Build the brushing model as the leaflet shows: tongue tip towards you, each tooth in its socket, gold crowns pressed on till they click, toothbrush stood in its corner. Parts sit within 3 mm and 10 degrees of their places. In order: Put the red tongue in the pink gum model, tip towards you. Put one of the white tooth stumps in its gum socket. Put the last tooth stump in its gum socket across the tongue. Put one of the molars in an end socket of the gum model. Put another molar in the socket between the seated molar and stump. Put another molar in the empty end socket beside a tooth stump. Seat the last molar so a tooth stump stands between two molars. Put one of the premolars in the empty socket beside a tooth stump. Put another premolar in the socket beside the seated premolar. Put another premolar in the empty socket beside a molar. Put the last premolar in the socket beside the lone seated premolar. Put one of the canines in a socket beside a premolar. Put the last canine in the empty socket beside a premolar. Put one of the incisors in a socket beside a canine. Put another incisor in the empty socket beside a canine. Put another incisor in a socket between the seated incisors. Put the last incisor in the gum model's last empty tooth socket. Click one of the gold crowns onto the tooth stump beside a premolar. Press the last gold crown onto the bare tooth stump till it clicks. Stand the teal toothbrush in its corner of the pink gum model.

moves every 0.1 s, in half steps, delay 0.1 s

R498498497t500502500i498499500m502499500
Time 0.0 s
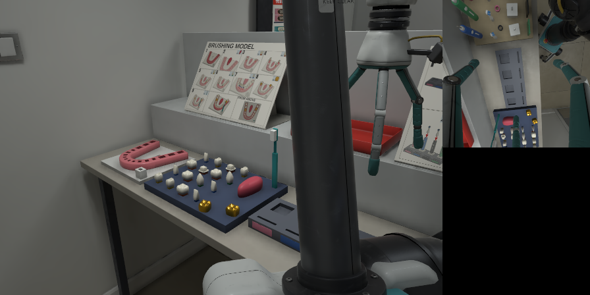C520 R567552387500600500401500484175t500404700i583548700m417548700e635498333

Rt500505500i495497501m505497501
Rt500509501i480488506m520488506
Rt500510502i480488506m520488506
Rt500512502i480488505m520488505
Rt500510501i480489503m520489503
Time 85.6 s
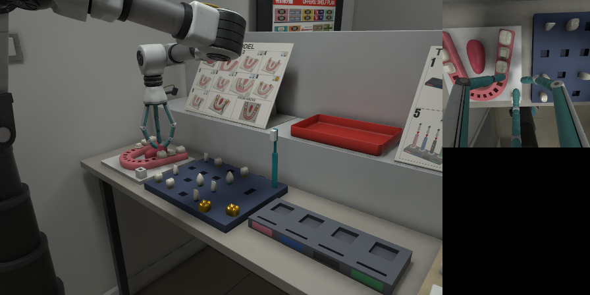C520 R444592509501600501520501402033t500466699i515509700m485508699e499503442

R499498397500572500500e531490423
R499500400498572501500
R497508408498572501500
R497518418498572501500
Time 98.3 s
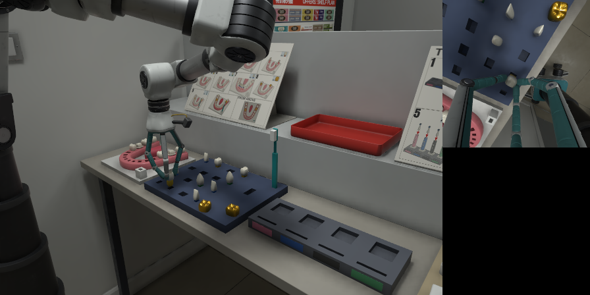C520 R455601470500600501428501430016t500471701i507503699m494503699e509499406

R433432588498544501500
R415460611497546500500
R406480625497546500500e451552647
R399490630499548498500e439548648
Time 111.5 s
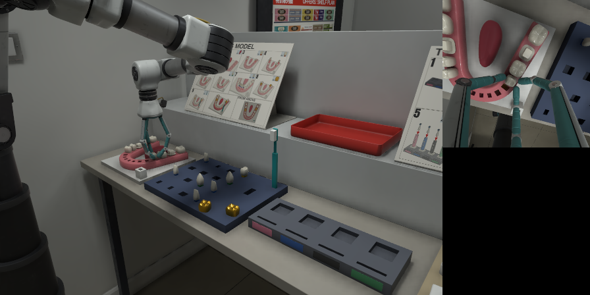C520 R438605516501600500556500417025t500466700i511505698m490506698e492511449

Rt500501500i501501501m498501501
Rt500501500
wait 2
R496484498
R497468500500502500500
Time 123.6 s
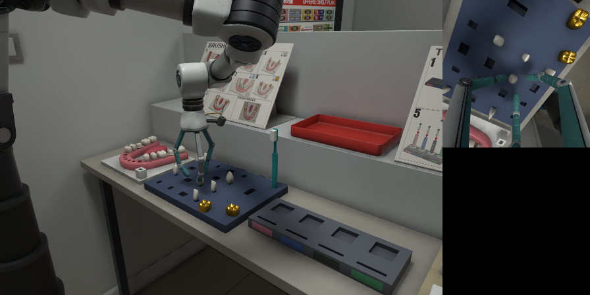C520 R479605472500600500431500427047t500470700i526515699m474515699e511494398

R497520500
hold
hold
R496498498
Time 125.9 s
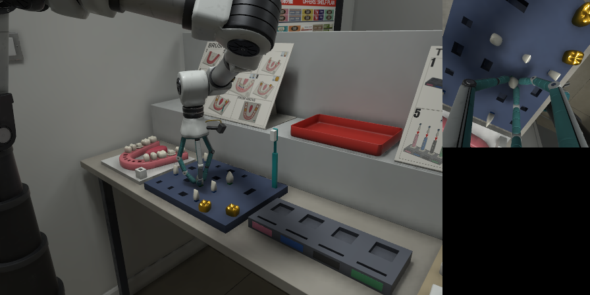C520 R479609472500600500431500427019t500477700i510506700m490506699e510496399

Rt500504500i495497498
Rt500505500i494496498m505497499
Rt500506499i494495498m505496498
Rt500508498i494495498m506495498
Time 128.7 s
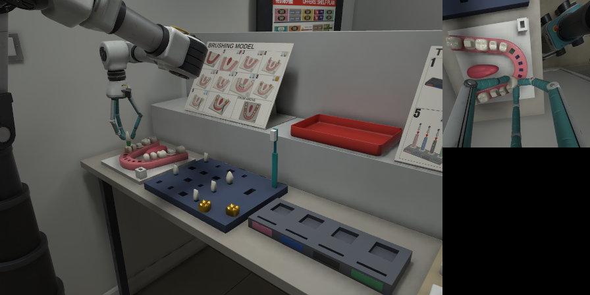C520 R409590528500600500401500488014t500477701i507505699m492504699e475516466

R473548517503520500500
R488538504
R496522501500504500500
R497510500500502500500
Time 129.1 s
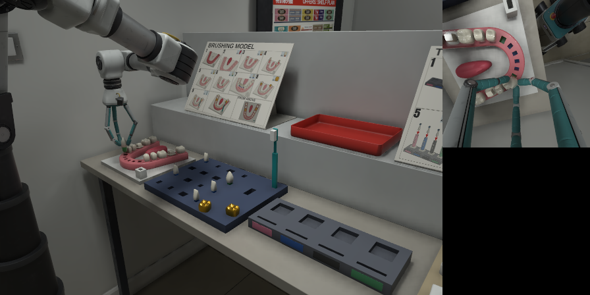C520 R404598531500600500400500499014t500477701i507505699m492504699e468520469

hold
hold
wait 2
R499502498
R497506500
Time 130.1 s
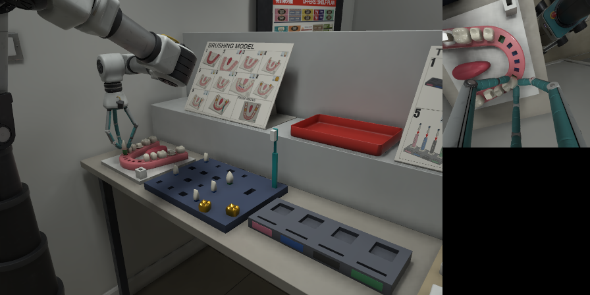C520 R404600531500600500400500500014t500477701i507505699m492504699e467522468

R497512500
R497512500
R497512500
R497512500
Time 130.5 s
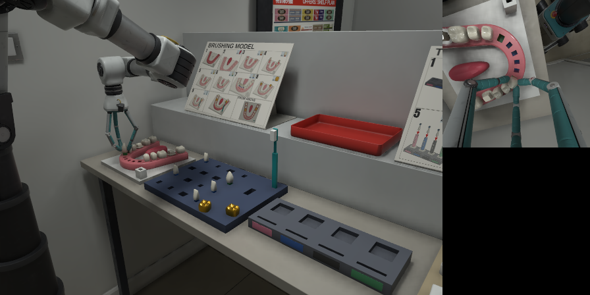C520 R404603531500600500400500499014t500477701i507505699m492504699e467522468

R499512498
R499510498
hold
hold
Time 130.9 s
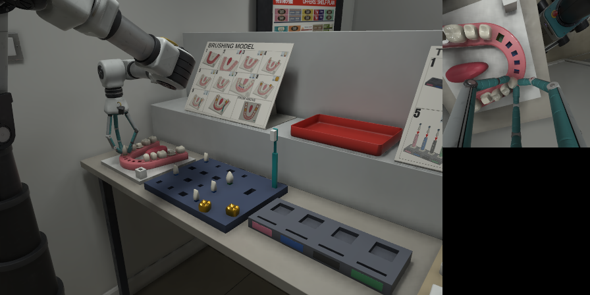C520 R404605531500600500400500499014t500477701i508505699m492504699e466523468

hold
hold
Rt500497499i503501499m497501499
Rt500498499
Rt500498499i503502499m497501499
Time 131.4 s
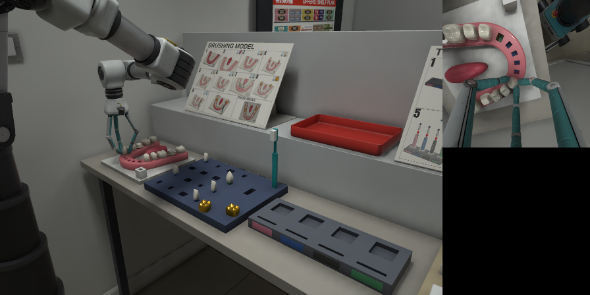C520 R404606531500600500400500499015t500477700i508505699m492505699e466523468

Rt500496500i504503501m497502500
R496498498t500494501m496503501
Ri503502501m495503501
Rt500498500m497502501
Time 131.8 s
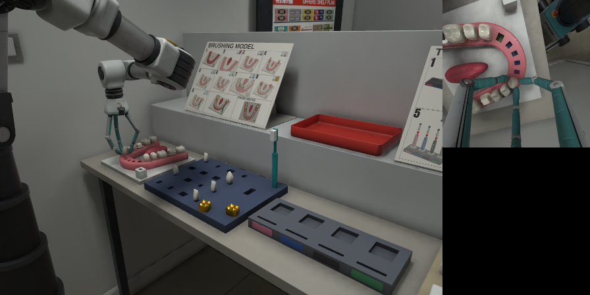C520 R404606531500600500400500500025t500472700i512508699m488507698e466523468

Ri502500501
Rt500501499
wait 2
R497484500
R499468498
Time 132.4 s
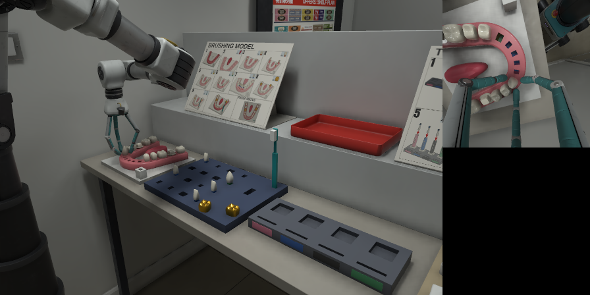C520 R404606531500600500400500499030t500471700i515508700m485509699e466524468

R505444496500496500500
R516430488500492500500
R548434470500484500500
R583452447499478498500
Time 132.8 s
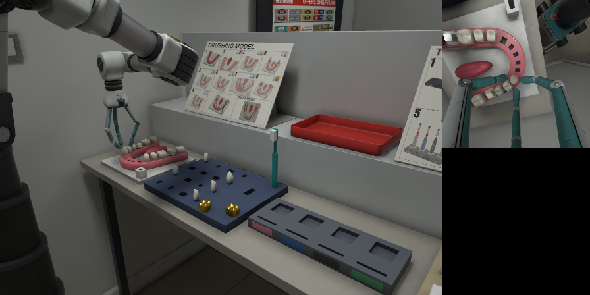C520 R406597530500600501400500497030t500471700i515508700m485509699e468521468

R614474429499474498500
R630486420500472500500e607464402
R637494416500470500500
R639496412498470501500
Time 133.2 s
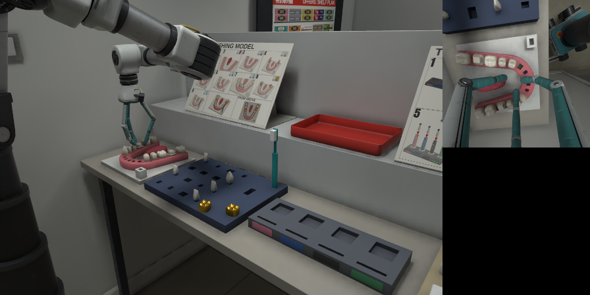C520 R425592519500600501402500482030t500471700i515508700m485509699e484516457

R640496413497470500500
R638496415497470500500
R638498415499470498500
R638498415500470500500
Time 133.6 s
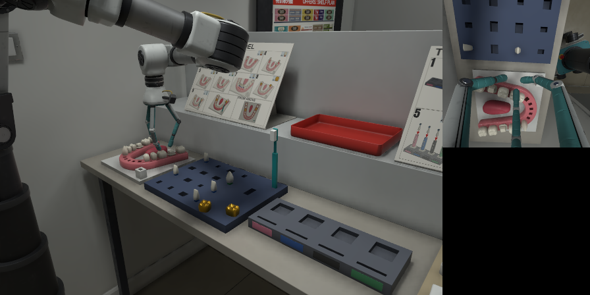C520 R448592505500600500406500465030t500471700i515508700m485509699e499509437

R640498413500470500500
R640496413499472498500
R640498413499472498500
R638496415499470498500
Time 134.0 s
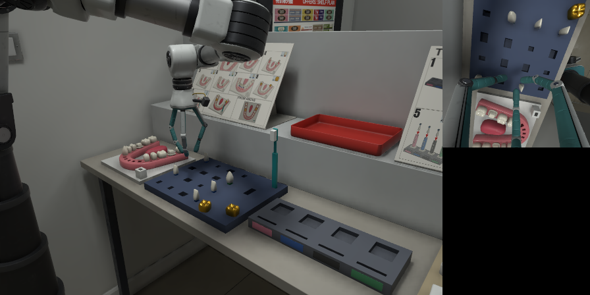C520 R472592491500600500414500450030t500471700i515508700m485509699e508500415

R634500415500470500500
R624508422500470500500
R597532439500472500500
R567556459500472500500
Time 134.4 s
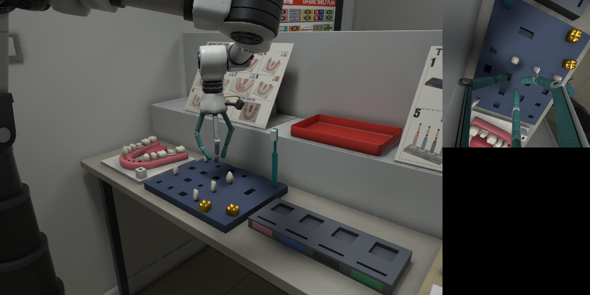C520 R495593478500600500424500436030t500471700i515508700m485509699e511491397

R535570477
R515568489500490497500
R502554496500496497500e499512516
R498538497e498512511
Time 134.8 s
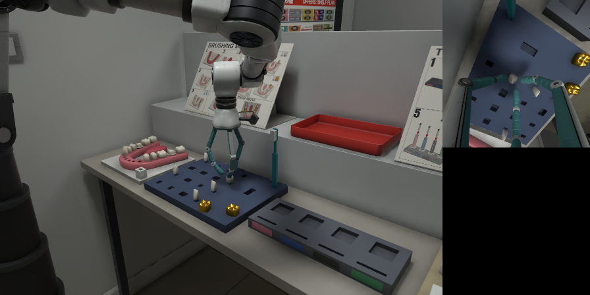C520 R502605474500600500431500428030t500471700i515508700m485509699e511492394

R497520500e499506506
hold
hold
R497498500
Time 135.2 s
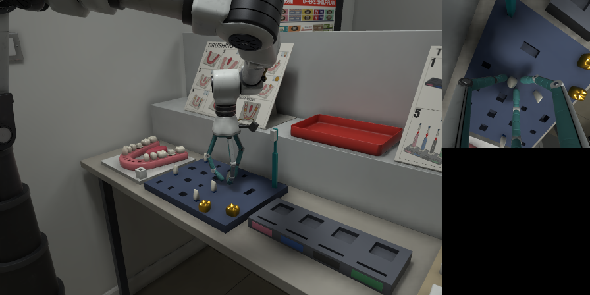C520 R502609474500600500431500428030t500471700i515508700m485509699e511493396

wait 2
Rt500503501i495498500m503498501
hold
Rt500504500i495498499m503498500
Rt500505500i495497499m505497499
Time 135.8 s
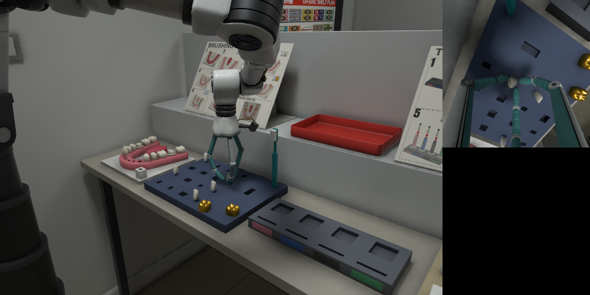C520 R502609474500600500431500428023t500473700i511507700m487507700e511493396

Rt500506500i495497499m505497499
Ri496497499
Rt500507499i495496499m505498499
Rt500508498i495495498m505497499
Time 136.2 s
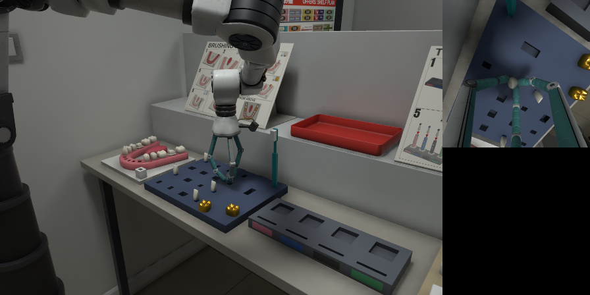C520 R502609474500600500431500428016t500477701i508505699m491505699e511493396

Ri495494497m505497498
Ri495494497m505496498
Rt500508498i495493497m506495497
Rm505494498
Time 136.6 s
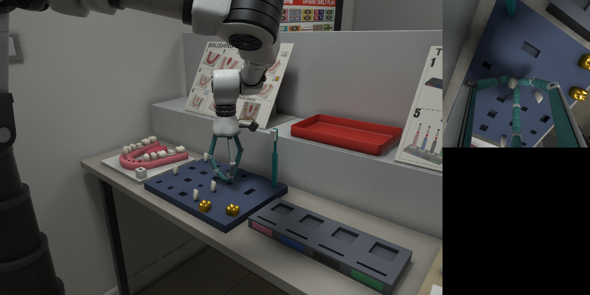C520 R502609474500600500431500428014t500478701i507505699m492505699e511493396

hold
hold
R496484498
R496466498
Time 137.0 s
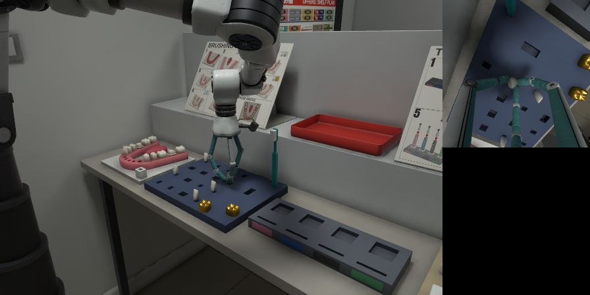C520 R502609474500600500431500428014t500477701i508505699m493504699e511493396

R497442500500494500500
R490422503500486500500
R466410515500478500500
R435410530500474500500
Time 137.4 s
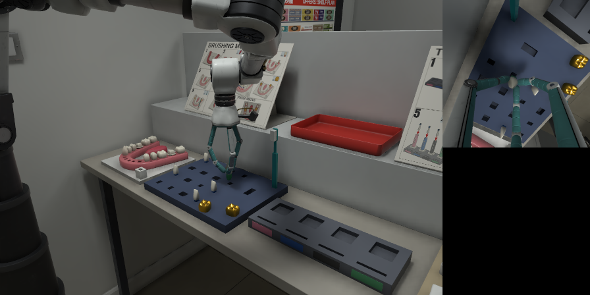C520 R501599474500600500434501425014t500477701i508504699m493504699e511490394

R399432548500470500500
R373458563498468501500
R357480569498468501500
R351490574500468500500e486546607
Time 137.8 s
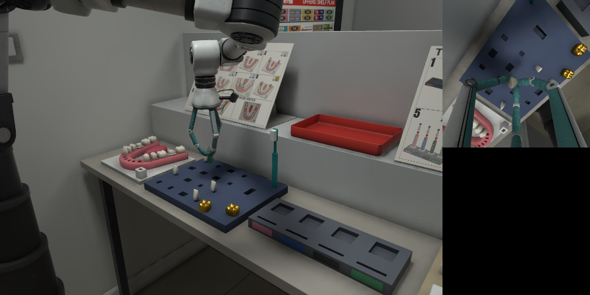C520 R485589483500600500448500414014t500477701i508504699m493504699e511491399

R350494572500468500500e479546614
R348496573500468500500e470546623
R347498572500468500500e461544627
R350498572500468500500e451544627
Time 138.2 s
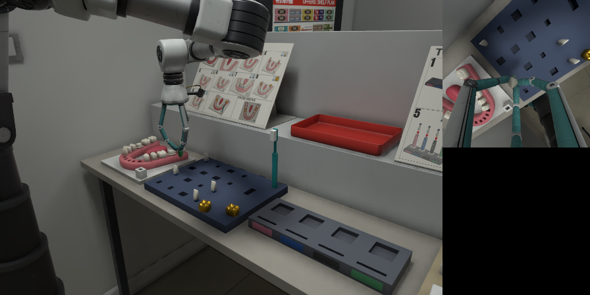C520 R460589495500600500465500406014t500477701i508504699m493504699e508499419

R355496569500468500500
R362498565500468500500
R378508557502468499500
R396520548503468500500
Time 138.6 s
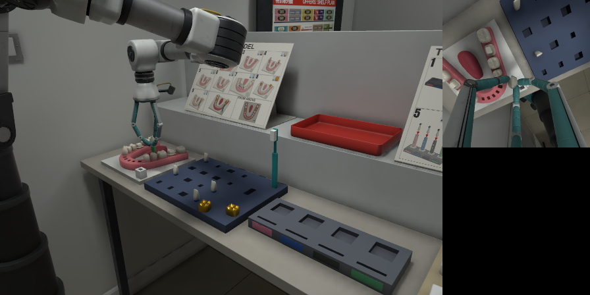C520 R436589506500600500483500401014t500477701i508504699m493504699e498507441

R427536533503468500500
R452546520501470502500
R476546508500478500500
R490536503
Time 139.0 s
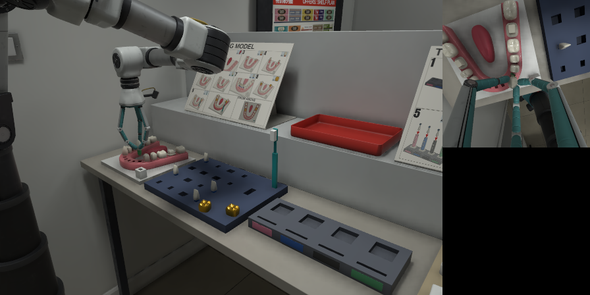C520 R424595512500600500501500400014t500477701i508504699m493504699e490511452

R496522501
hold
hold
hold
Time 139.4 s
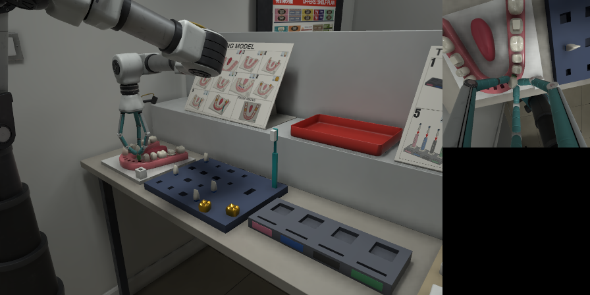C520 R424599512500600500504500400014t500477701i508504699m493504699e488513453

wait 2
R498500497
R498504497
R498506497
R499510498
R499510498
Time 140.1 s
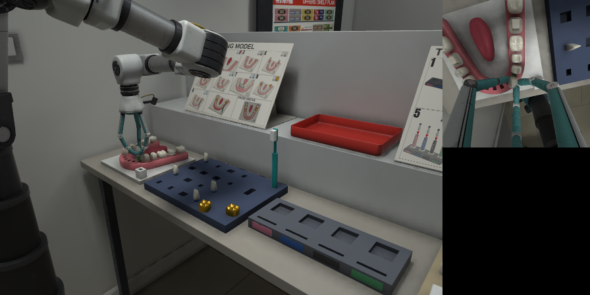C520 R424600512500600500504500400014t500477701i508504699m493504699e488514452

R499512498
R497512500
R497512500
R497512500
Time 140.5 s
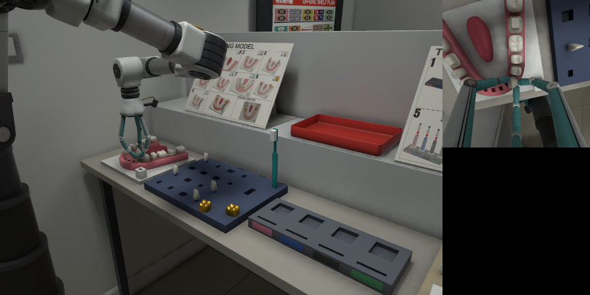C520 R424602512500600500504500400014t500477701i508504699m493504699e488515452

R496512498
R496512498
R496510498
R499506498
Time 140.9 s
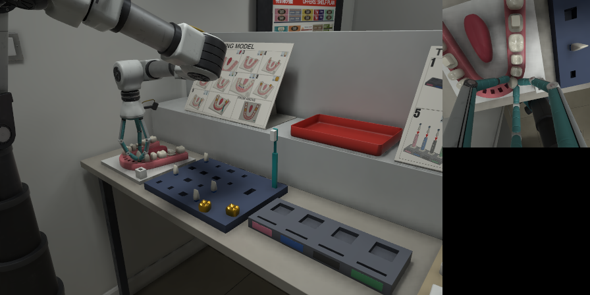C520 R424605512500600500504500400014t500477701i508504699m493504699e487516452

hold
hold
hold
Rt500496499i503501499m497501499
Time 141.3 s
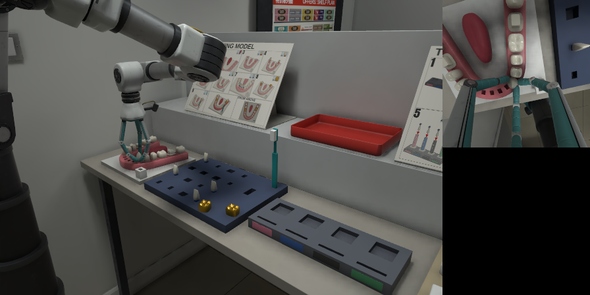C520 R424606512500600500504500400014t500477701i508504699m493504699e487516452

Rt500497499
hold
Rt500495500i503502500m497502500
Rt500497500i504503501m496503501
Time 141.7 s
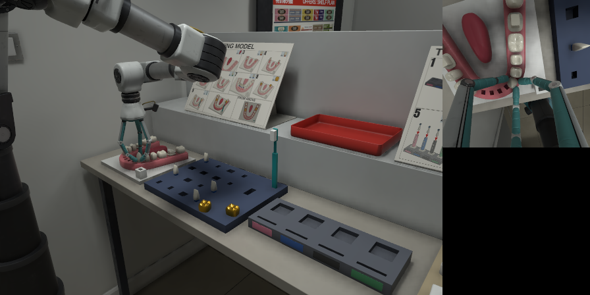C520 R424606512500600500504500400020t500474700i510505698m490505698e487516452

Rt500499500i505503501m495503501
Rt500502500i505503501m495503501
hold
hold
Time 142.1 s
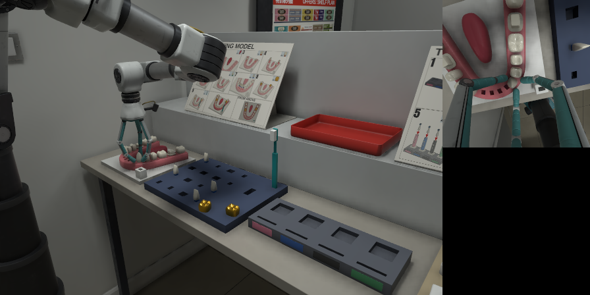C520 R424606512500600500504500400030t500472700i516509699m485509699e487516452

R497484500m499501500
R497468500
R502446496500506500500
R512434489500516500500
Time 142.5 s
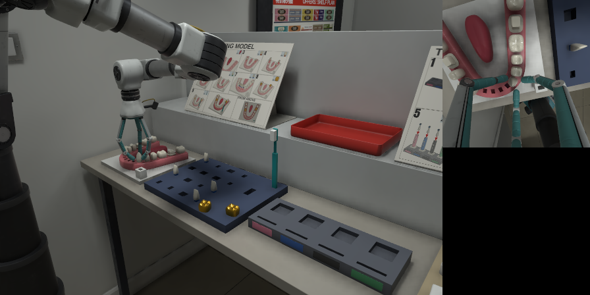C520 R424603512500600500504500400031t500473700i517509699m483510699e487515452

R542436472500532500500
R573450454500548500500
R602470436500560500500
R619486426500564500500
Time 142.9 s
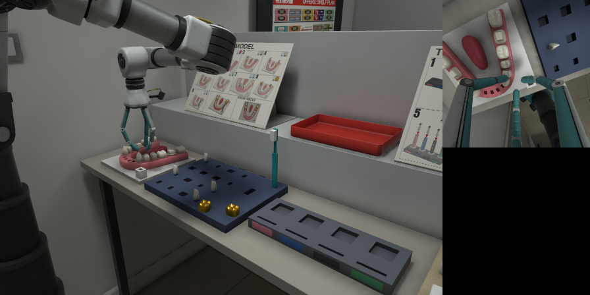C520 R432593507500600501484501401031t500473700i517509699m483510699e493511447

R622500426499566498500
R613514431499566498500e549468388
R583538447499564498500
R554560466500558500500
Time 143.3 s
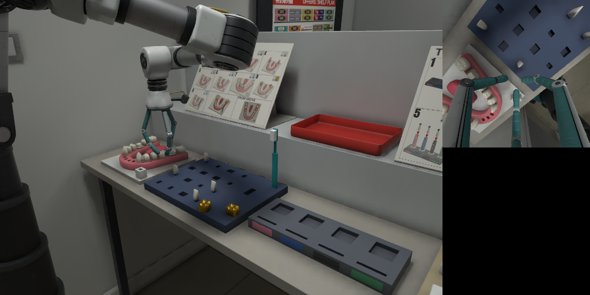C520 R452594496500600501449501414031t500473700i517509699m483510699e503506428

R525568484500540500500
R510566493
R500552497
R498536497
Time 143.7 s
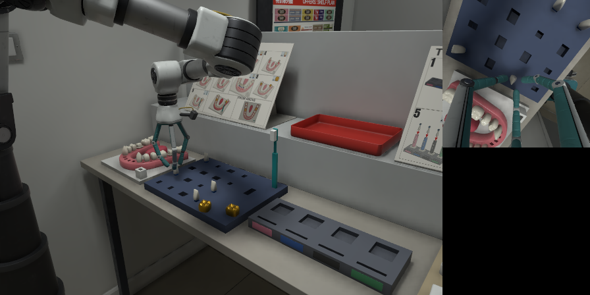C520 R457605493500600500431500427031t500473700i517509699m483510699e504508421

R498520497
hold
R497502500
hold
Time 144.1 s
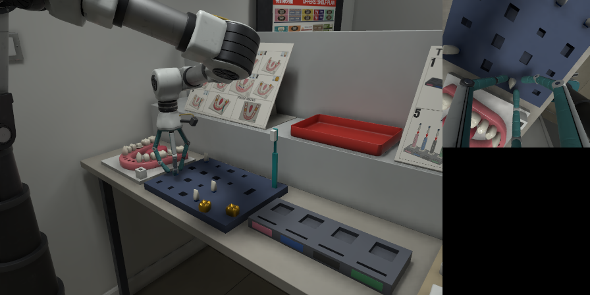C520 R457609493500600500431500428031t500473700i517509699m483510699e503510421

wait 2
Rt500503501i495497499m505497499
hold
Rt500504500i495497499m505497499
Rt500505499i495498499m505497499
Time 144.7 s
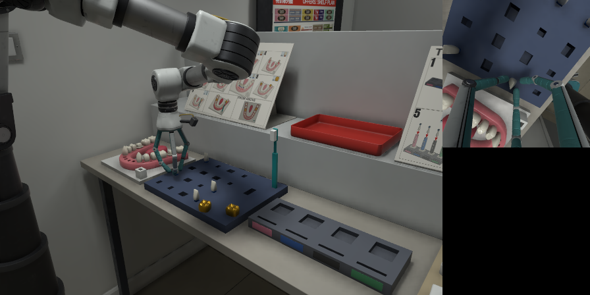C520 R457609493500600500431500427023t500476701i513507698m487508699e503510421

Rt500505499i495498499m505497499
Rt500504500i496498499
Rt500504500i496497499m504497499
Rt500504500i496497499m504497499
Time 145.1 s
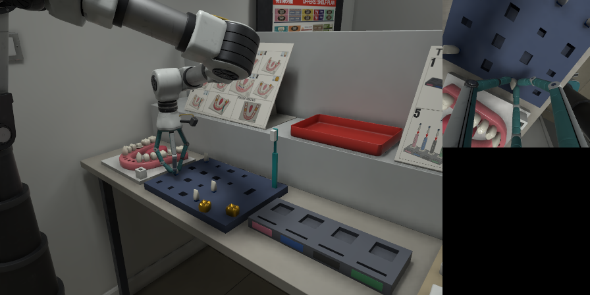C520 R457609493500600500431500427012t500481700i508505697m492505698e503510421

Rt500504500m504497499
Rt500505500i497497500m504497499
Rt500506499i497497500m505497499
Rt500507498
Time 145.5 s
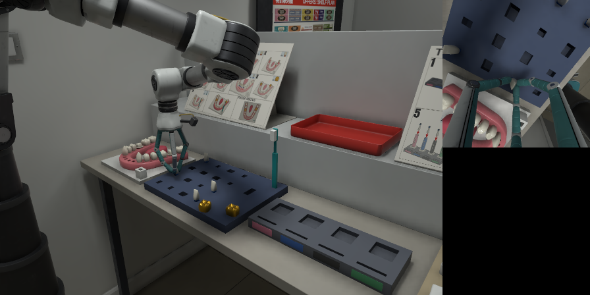C520 R457609493500600501431501427009t500482701i506504698m494504698e503510421

Rt500508498i495496498m506496498
Ri494495497
R497490500i495494497m506495497
R496476498
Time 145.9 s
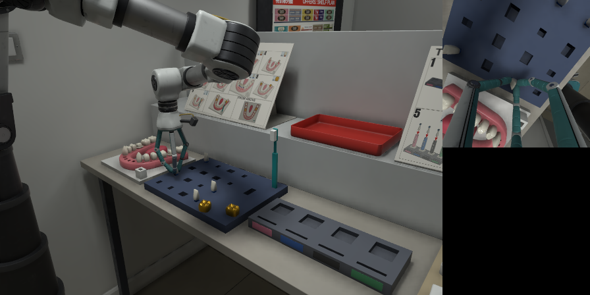C520 R457609493500600501431501428008t500482701i506504698m494504698e503510421

R497454500500504500500
R494430499500508500500
R478414511500514497500
R450406529500518497500
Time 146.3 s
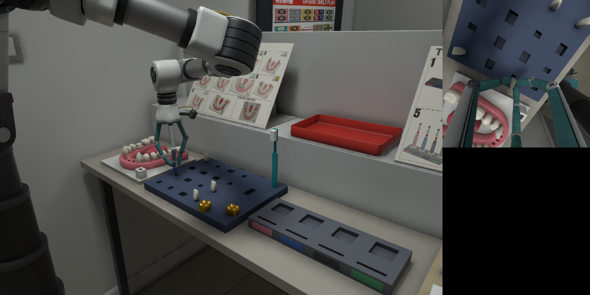C520 R457601493500600501429501429008t500482701i506503698m495503698e504508421

R415418549500522497500
R385446569500522497500e457520611
R366470580500524497500
R356488587501524494500
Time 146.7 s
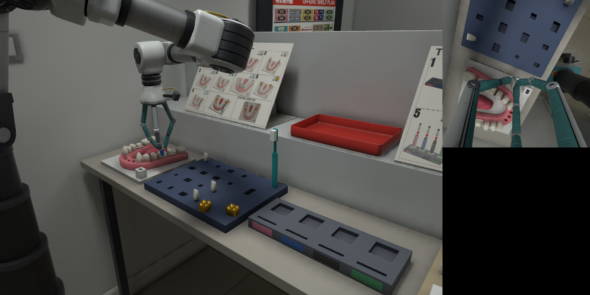C520 R443589501502600501421502439008t500482701i506503698m495503698e501508432

R356494587502524496500
R358496583502524496500
R371502574503524498500
R387514565505524496500
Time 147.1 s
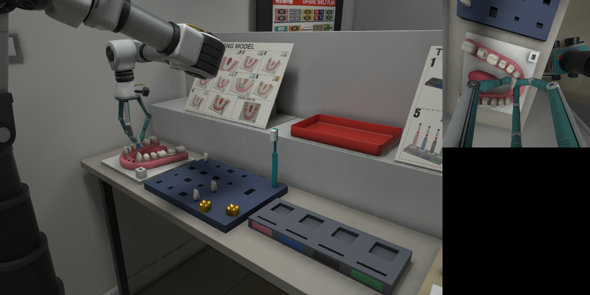C520 R420589516504600501413504450008t500482701i506503698m495503698e486515455

R412530549505524496500
R439546532505524496500
R466548517503520498500
R485542506
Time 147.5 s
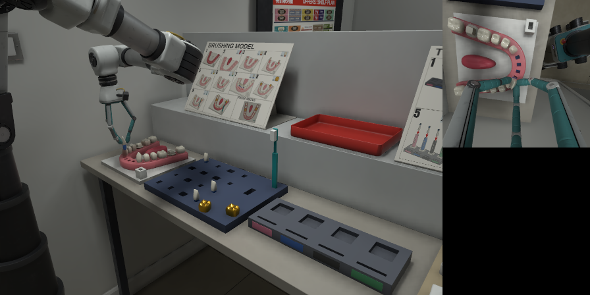C520 R406594524506600502407507463008t500482701i506503698m495503698e472520466

R494530502
hold
hold
hold
